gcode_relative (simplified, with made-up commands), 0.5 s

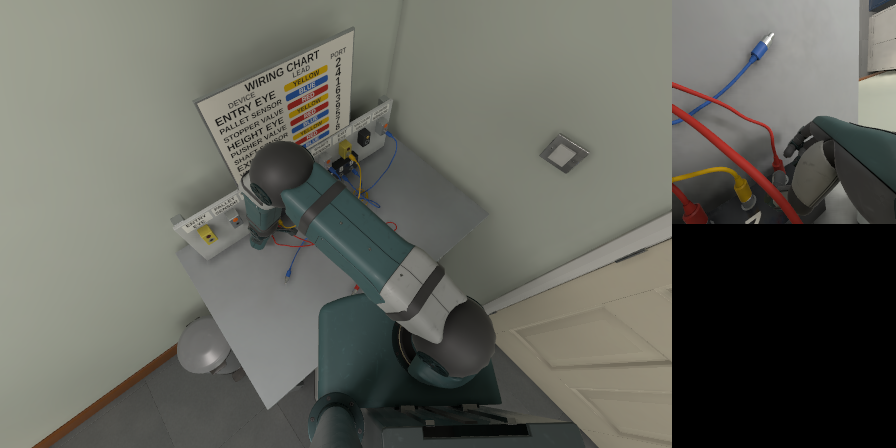R 460 400 57, 75 -2 -66, -54 55 -64, 13, tips 17 27 106, 17 67 108, 6 43 73. Camera 5 172 941, 47 -1 -88, -2 -100 0

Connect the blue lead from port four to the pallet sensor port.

G91 G1 X-60.8 Y-30.4 Z17.8 A4.4 B2.5 C-7.4 S12.7
M100 (middle) 0.0 0.0 1.0
